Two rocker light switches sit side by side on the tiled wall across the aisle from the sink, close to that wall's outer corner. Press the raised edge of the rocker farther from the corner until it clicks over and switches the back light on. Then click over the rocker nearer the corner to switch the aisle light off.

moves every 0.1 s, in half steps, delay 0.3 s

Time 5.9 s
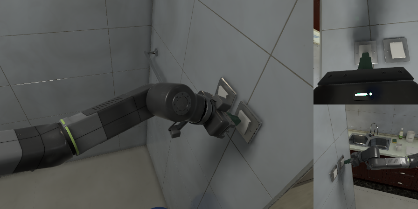C543 R561602346582550527469500595000e432569286

hold
hold
R486498496
R467498488501500498540
R441488480501500498540
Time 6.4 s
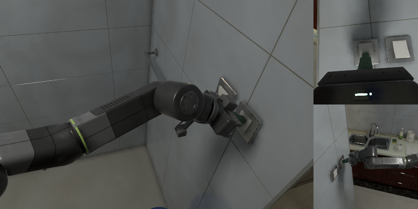C543 R564602347582551527469500595000e435572288

R421480474500500500540
R406470471500500500540
R403466469500500500540
R409462471500500500540
R421466474499500502540
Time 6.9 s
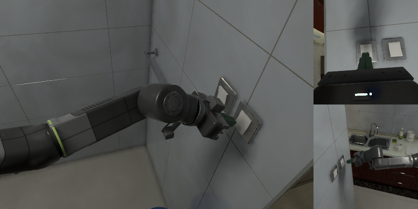C543 R553600343582550527469500595010e425564282

R441474480499502502539
R460480488
R481490492500500500500
hold
R499500497
